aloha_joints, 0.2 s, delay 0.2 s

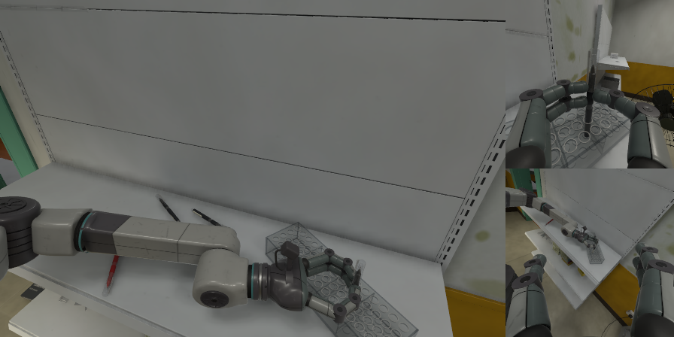R joints 72 47 -27 124 112 -67 64, 470 -59 369, 14 93 -35, 95 -2 32, 126, tips 0 -75 146, 12 74 147, -12 74 147. L joints 16 77 -24 110 -111 -9 -84, 614 294 103, 90 -44 1, -44 -90 3, 5, tips 0 12 129, 12 -10 130, -12 -10 130. Torso joints 284. Camera 335 80 523, 33 78 -53, 92 -39 0
[0.271, 1.338, -0.424, 1.926, -1.943, -0.150, -1.470, 0.04, 0.000, 0.012, 0.129, 0.012, -0.010, 0.130, -0.012, -0.010, 0.130, 1.262, 0.826, -0.466, 2.163, 1.956, -1.170, 1.121, 1.00, 0.000, -0.075, 0.146, 0.012, 0.074, 0.147, -0.012, 0.074, 0.147, 0.284]

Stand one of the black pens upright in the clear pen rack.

[0.272, 1.327, -0.436, 1.918, -1.956, -0.158, -1.470, 0.00, 0.000, 0.003, 0.124, 0.012, -0.002, 0.126, -0.012, -0.003, 0.126, 1.262, 0.826, -0.466, 2.163, 1.957, -1.170, 1.121, 1.00, 0.000, -0.075, 0.146, 0.012, 0.074, 0.147, -0.012, 0.074, 0.147, 0.284]
